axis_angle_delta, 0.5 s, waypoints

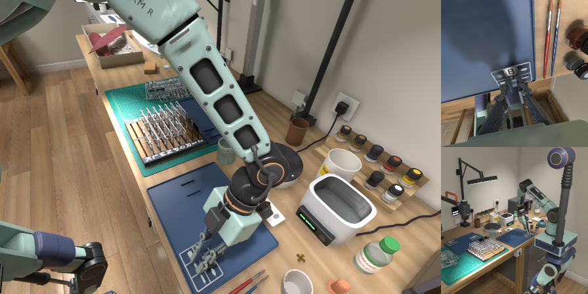R 408 -186 818, -45 -2 -89, 2 -100 1, 14. Base. Camera 322 -351 1338, 42 60 -68, 85 -52 6

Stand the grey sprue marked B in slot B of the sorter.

position: 0.0 0.0 0.0; gripper: 0.0
